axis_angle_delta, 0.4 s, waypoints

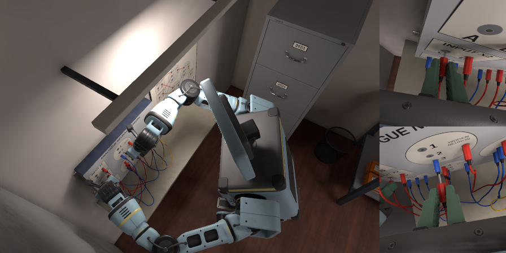R 597 16 336, 47 -10 -88, -43 -89 -12, 11. L 714 150 224, 43 -36 -83, -42 -89 17, 11. Base. Camera 279 482 1346, 6 -54 -84, -99 -13 1

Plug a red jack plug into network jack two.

right position: 0.0 0.0 0.0; gripper: 0.1
left position: 0.8 -0.4 0.0; rotation: -0.35 -0.86 0.37 0.3; gripper: 0.0
base: 0.0 0.0 0.0
